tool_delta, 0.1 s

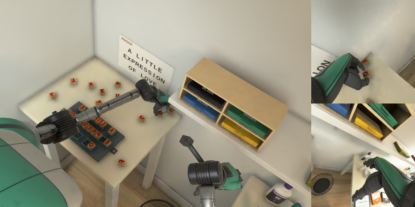R 277 787 354, 0 100 0, 88 0 47, 96, tips 15 -12 123, 21 106 124, 4 106 125, -13 107 122, -28 104 102. L 161 1025 790, 0 100 0, -78 0 -63, 16, tips 15 -25 124, 15 -68 125, 6 -43 74, -10 -40 66, -21 -40 59. Base. Camera 1060, 10 77 63, 99 -13 0

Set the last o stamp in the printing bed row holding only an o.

R500500500 L500500508500500500495t500497500i500503500m500500499r500500500l500500500 B500500500
